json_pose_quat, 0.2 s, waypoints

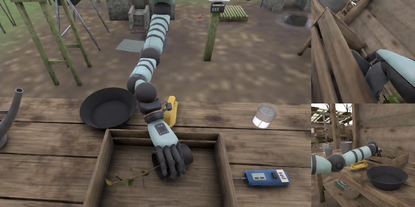R 840 58 56, 44 3 -90, 73 58 37, 96, tips 15 -22 118, 26 110 123, 5 115 121, -17 114 117, -41 109 98. Base. Camera 1127 55 624, -69 -7 -72, -7 100 -4
{"arm": {"position": [0.840, 0.058, 0.056], "rotation": [0.193, 0.446, 0.866, 0.115], "gripper": 0.096, "thumb": [0.015, -0.022, 0.118], "index": [0.026, 0.110, 0.123], "middle": [0.005, 0.115, 0.121], "ring": [-0.017, 0.114, 0.117], "little": [-0.041, 0.109, 0.098]}, "base": [0.000, 0.000, 0.000]}

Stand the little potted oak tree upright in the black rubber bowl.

{"arm": {"position": [0.839, 0.059, 0.054], "rotation": [0.170, 0.431, 0.875, 0.138], "thumb": [0.015, -0.021, 0.118], "index": [0.026, 0.114, 0.120], "middle": [0.005, 0.114, 0.121], "ring": [-0.017, 0.114, 0.118]}}
